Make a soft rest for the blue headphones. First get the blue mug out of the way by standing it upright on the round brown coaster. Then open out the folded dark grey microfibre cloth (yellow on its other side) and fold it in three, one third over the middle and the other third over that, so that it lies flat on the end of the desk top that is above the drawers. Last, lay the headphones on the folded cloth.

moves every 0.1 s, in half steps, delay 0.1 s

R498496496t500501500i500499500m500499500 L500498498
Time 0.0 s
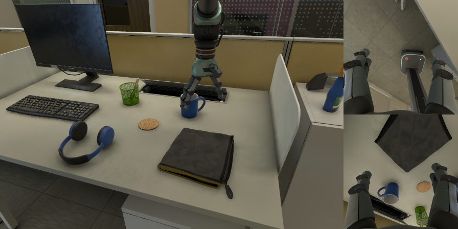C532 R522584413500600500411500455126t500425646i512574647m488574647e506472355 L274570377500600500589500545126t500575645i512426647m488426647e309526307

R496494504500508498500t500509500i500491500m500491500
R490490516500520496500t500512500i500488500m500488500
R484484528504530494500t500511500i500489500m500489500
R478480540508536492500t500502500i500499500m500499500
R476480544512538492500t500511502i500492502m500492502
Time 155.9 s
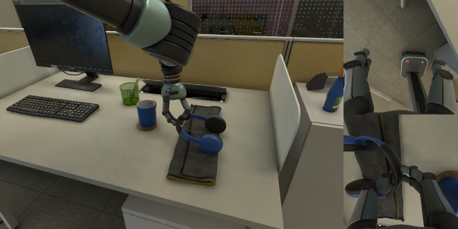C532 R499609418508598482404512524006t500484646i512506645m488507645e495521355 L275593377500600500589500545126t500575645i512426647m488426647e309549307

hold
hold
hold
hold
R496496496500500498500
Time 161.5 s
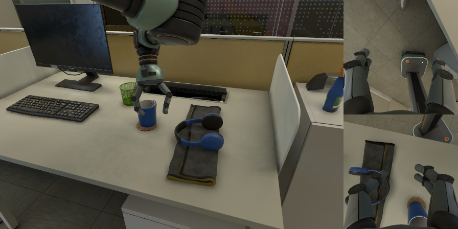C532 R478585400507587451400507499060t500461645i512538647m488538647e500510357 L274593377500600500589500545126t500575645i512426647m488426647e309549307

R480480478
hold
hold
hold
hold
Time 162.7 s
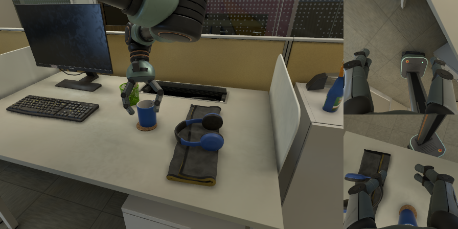C532 R473581395506583445400503495060t500461645i512538647m488538647e501509357 L274593377500600500589500545126t500575645i512426647m488426647e309549307

done
